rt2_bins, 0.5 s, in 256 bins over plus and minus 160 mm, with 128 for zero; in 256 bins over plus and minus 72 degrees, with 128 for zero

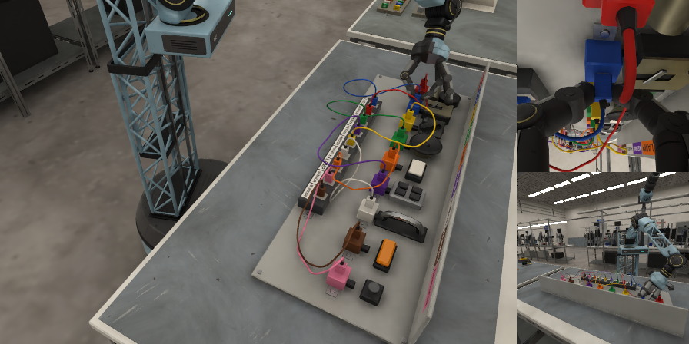R 844 -18 77, -12 -60 -79, 97 -26 5, 12, tips 0 -19 174, 30 96 176, 0 17 177, -30 95 176. Base. Camera 528 -1200 773, -13 71 -69, 98 18 0

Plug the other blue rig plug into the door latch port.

0 128 129 132 128 128 128 255 128 128 128 128 128 128 128 128 128 128 128 128 128 128 128
